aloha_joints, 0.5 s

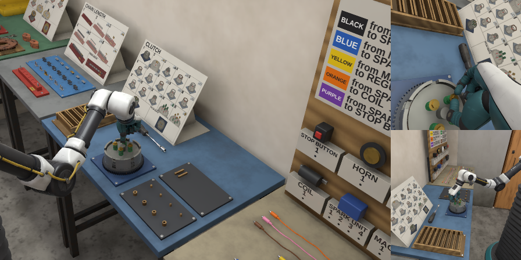R joints 31 15 84 22 -83 -15, 572 -316 954, -7 -3 -100, 97 24 -7, 1, tips 18 35 107, 19 58 108, 6 44 74, -10 40 66, -21 39 60. Torso joints 432. Base. Camera -544 -845 1852, 80 20 -57, 28 -96 7
[0.537, 0.269, 1.466, 0.392, -1.447, -0.254, 0.01, 0.018, 0.035, 0.107, 0.019, 0.058, 0.108, 0.006, 0.044, 0.074, -0.010, 0.040, 0.066, -0.021, 0.039, 0.060, 0.432, 0.000, 0.000, 0.000]

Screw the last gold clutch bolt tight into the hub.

[0.568, 0.304, 1.423, 0.528, -1.480, -0.441, 0.00, 0.018, 0.037, 0.105, 0.020, 0.052, 0.105, 0.006, 0.044, 0.071, -0.010, 0.040, 0.063, -0.020, 0.039, 0.057, 0.432, 0.000, 0.000, 0.000]
